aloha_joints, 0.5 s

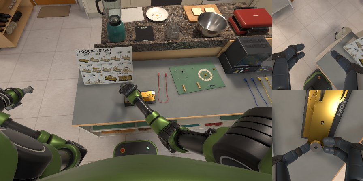R joints -33 8 75 -11 -44 -163, 502 40 71, 0 0 -100, -93 -37 0, 27, tips 0 -24 130, 12 20 131, -12 20 131. L joints 59 3 132 49 -106 91, 389 536 395, 39 38 -84, 70 -71 0, 67, tips 0 43 145, 12 -41 147, -12 -41 147. Torso joints 798. Base. Camera 96 -3 983, 44 -3 -90, -7 -100 0
[1.024, 0.054, 2.305, 0.857, -1.852, 1.584, 0.53, 0.000, 0.043, 0.145, 0.012, -0.041, 0.147, -0.012, -0.041, 0.147, -0.584, 0.135, 1.313, -0.193, -0.764, -2.844, 0.21, 0.000, -0.024, 0.130, 0.012, 0.020, 0.131, -0.012, 0.020, 0.131, 0.798, 0.000, 0.000, 0.000]

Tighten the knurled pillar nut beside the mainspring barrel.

[1.024, 0.054, 2.305, 0.857, -1.852, 1.584, 0.53, 0.000, 0.042, 0.145, 0.012, -0.041, 0.146, -0.012, -0.041, 0.146, -0.584, 0.134, 1.314, -0.193, -0.764, -2.843, 0.14, 0.000, -0.022, 0.129, 0.012, 0.011, 0.131, -0.012, 0.011, 0.131, 0.798, 0.000, 0.000, 0.000]
